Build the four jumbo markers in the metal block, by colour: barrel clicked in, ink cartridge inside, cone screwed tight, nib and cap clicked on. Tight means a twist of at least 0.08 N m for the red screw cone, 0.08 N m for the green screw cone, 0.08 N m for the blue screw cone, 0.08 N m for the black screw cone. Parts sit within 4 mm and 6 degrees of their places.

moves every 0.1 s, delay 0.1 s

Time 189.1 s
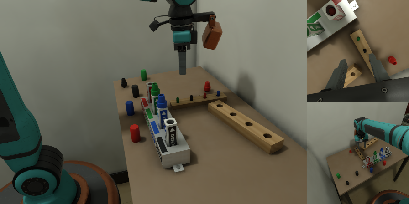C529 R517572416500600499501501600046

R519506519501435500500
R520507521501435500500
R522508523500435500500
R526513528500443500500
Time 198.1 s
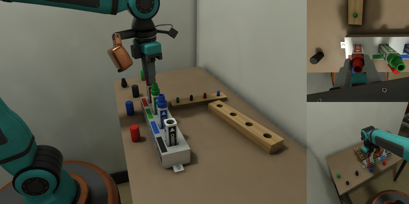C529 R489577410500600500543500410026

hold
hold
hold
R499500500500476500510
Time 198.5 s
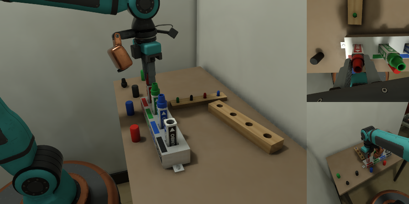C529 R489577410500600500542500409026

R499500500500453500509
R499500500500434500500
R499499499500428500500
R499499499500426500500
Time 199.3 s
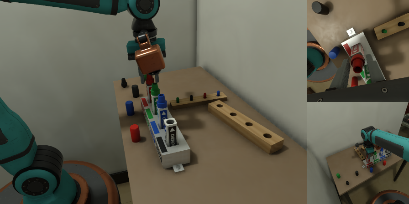C529 R489577410500600500600500508035

R499499500500425500500
R499499500500425500500
R499499499500426500500
R499499499500426500500
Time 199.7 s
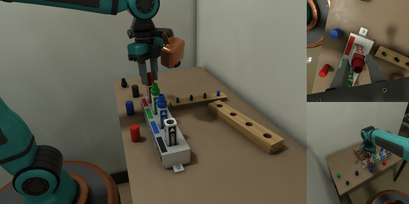C529 R489577410500600500561500580035

R499499499500426500500
R499499500501425500500
R499499500501425500500
R499499500500425500500
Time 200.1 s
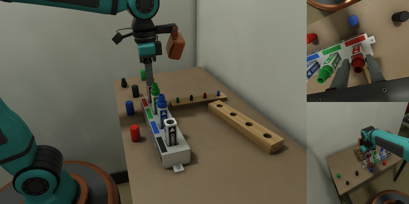C529 R489577410500600499482501598035

R499499500500426500500
R499499500500426500500
R500499499500426500500
R500499499500425500500
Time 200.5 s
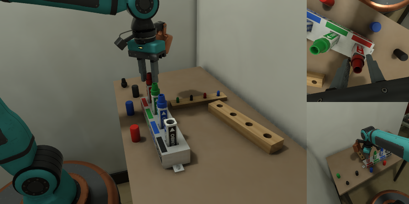C529 R489577410500600500410500543035

R499498499500429500500
R499499500500447501500
R499499500500471501488
R500499500500508500500
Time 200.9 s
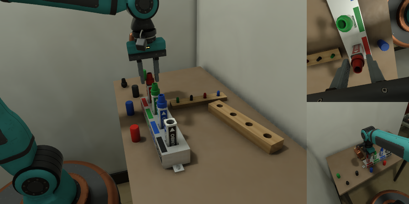C529 R489577410500600500404500473035

R499499500500539500500
R499499500500560500500
R499499500500569500500
R499499500500572499497
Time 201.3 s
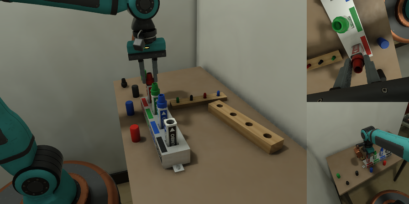C529 R489577410500600500401500512025

R499499500500573499497
R499499500500573500497
R499499500500573500500
R499499500500573500500
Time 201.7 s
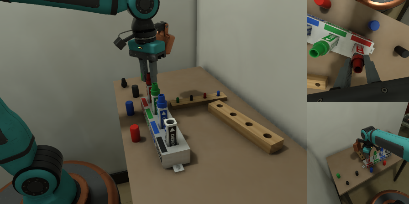C529 R489577410500600500441500581025

R499499500500574499500
R499499499500574500500
R499499499500573500500
R499499499500573500500
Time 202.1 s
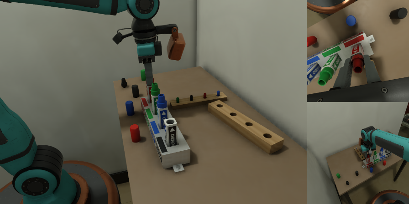C529 R489577410500600500509500600025

R499499500499573500500
R499499500499573500500
R499499500500573500500
R499499500500573500500
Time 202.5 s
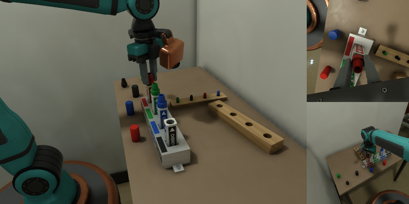C529 R489577410500600500579500562025

R499499500500573500500
R499499499500573500500
R499499499500574500500
R499499499500574500500
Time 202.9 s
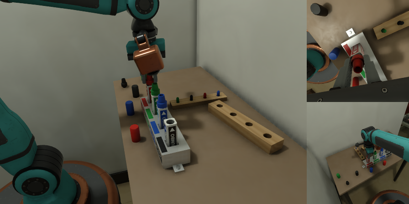C529 R489577410501600500597499475025

R499499500500570501500
R499499500500552501500
R499498500500528500510
R499498500500492500500
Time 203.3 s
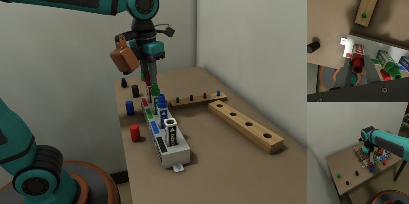C529 R489577410500600500557500418029

R499499500500460500500
R499499499500439500500
R499499499500429500500
R499499500500427500500
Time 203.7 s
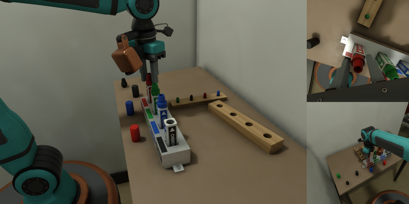C529 R489577410500600500585500447035

R499499500500426500500
R499499500500425500500
R499499500500425500500
R499499500500425500500
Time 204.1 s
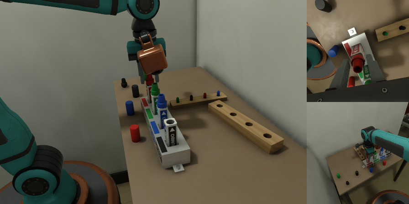C529 R489577410500600500599500516035

R499499500500426500500
R499499499500426499500
R499499499500426499500
R499499499500425500500
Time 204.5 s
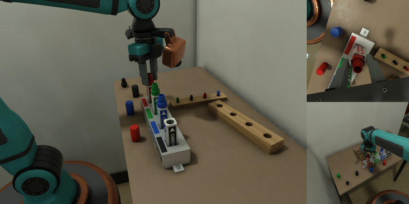C529 R489577410500600500545500589035

R499499500500425500500
R500499500500425500500
R500499500500426500500
R499499500500426500500
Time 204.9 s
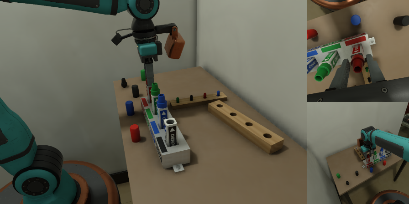C529 R489577410500600499473501596035

R499499500500426500500
R499499499500425500500
R499499499500425501500
R499499499500425501500
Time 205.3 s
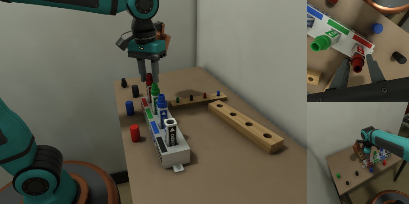C529 R489577410501600500411501545035

R499499500500429501500
R499499500500447500500
R499499500500468500500
R500499500500485500500
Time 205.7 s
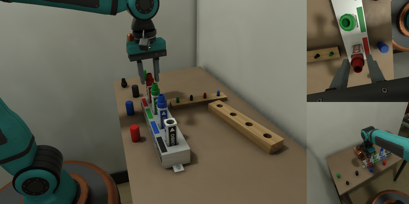C529 R489577410500600500405500470035

hold
hold
hold
hold
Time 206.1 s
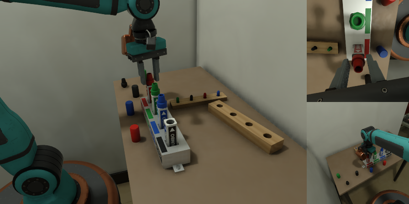C529 R489577410500600500410500457035

R499499499500523500487
R499499500500546500500
R499499500500564500500
R499499500500570500500
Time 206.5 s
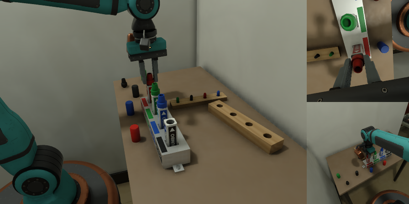C529 R489577410500600500401500485026

R499499500500572499500
R499499500500573499496
R499499500500573499500
R499499500500573499500
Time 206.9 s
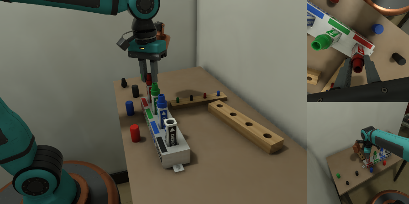C529 R489577410500600499427500568026

R499499500500573499500
R499499500500574499500
R499499500500574499500
R499499500500573499500
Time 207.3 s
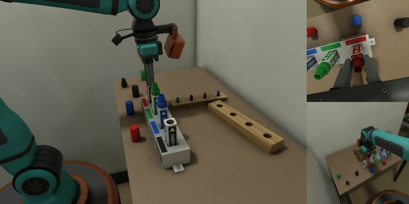C529 R489577410500600500490500600026

R499499499500573499500
R499499499500573499500
R499499499500573500500
R499499500500573500500
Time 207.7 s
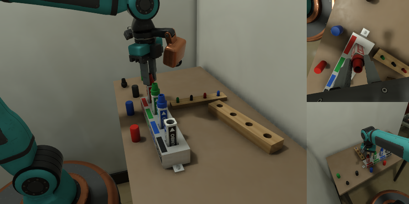C529 R489577410500600500566500575026

R499499500500573500500
R499499500500573500500
R499499500500573500500
R499499500500573500500
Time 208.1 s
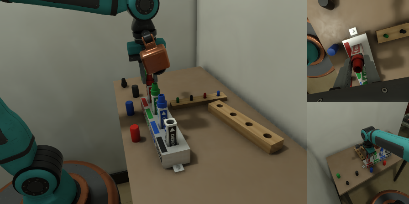C529 R489577410500600500600500493026

R499499500500574500500
R499499499500570500500
R499499499500553500500
R499499499500528500510
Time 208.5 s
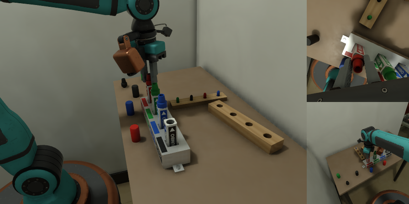C529 R489577410500600500567500426026

R499499500500492500509
R499499500500460500500
R499499500499439500500
R499499500499429500500
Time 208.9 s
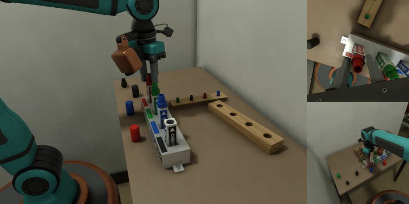C529 R489577410500600500578500438035

R499499500500426500500
R499499500500426500500
R499499499500426500500
R499499499500426500500
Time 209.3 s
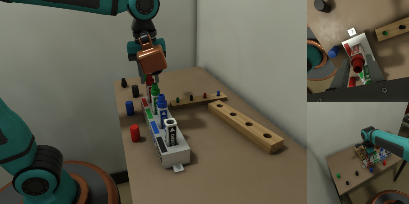C529 R489577410500600500597500524035

R499499499500425500500
R500499500500425500500
R499499500500425500500
R499499500500426500500
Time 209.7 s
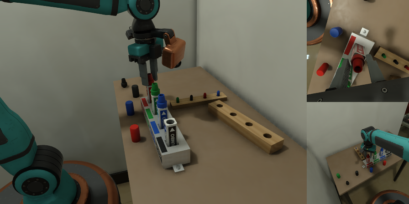C529 R489577410500600500547501589035

R499499500500426500500
R499499500501426500500
R499499499501425500500
R499499499501425500500
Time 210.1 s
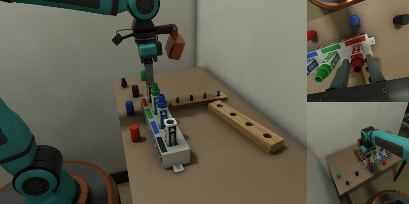C529 R489577410500600500476500597035

R499499499500425500500
R500499500500426500500
R500499500500426500500
R499499500500426500500
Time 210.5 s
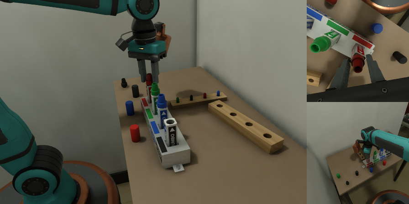C529 R489577410500600500407500538035

R499499500500425500500
R499499500500429500500
R499499500500447500500
R499499499500471500488
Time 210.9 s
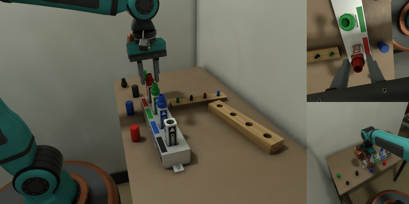C529 R489577410500600500405500468035

R499499499500507500500
R499499500500538500500
R499499500500559500500
R499499500500568500500
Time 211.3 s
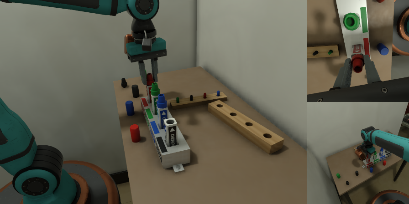C529 R489577410500600500403500476026

R499499500500571500496
R499499500500571500500
R499499500500571500500
R499499500500571500500
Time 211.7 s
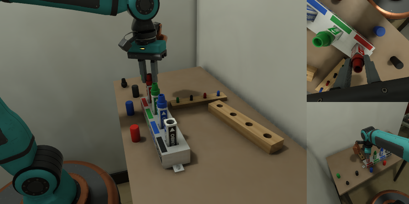C529 R489577410500600500415500552026

R499499500500572500500
R499499500500572500500
R499499500500572500500
R499499500500571500500
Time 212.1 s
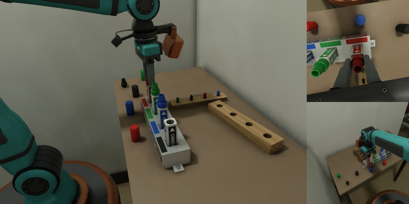C529 R489578410500600500478500598026

R499499500500571500500
R499499500500571500500
R499499500500572500500
R499499500500572500500
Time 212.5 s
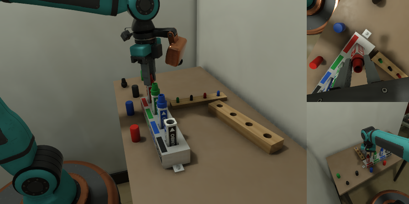C529 R489578410500600500554500584026

R499499500500572500500
R499499500500571500500
R499499500500571500500
R499499500500571500500
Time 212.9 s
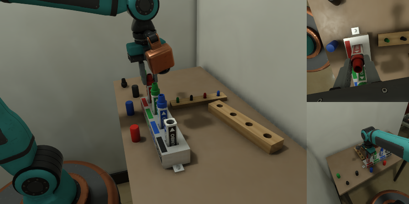C529 R489578410500600500598500519026

R499499500500572500500
R499499500500569500500
R499499500500557500500
R499499500500542500500
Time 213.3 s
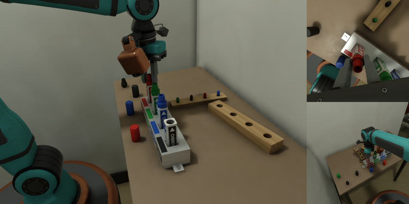C529 R489578410501600500583500444026

R499499499500525500500
hold
hold
hold
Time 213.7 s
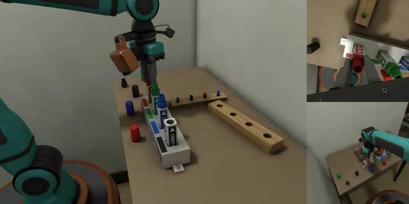C529 R489578410500600500564500424026

hold
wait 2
R499499500500501500514
hold
hold
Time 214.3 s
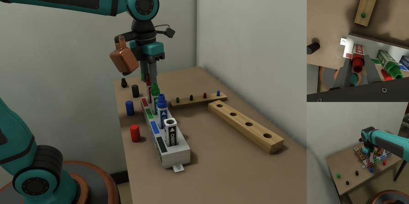C529 R489578410500600500564500423038

R500499500500501500500
R500497500
R499490500
R498480501500499500506
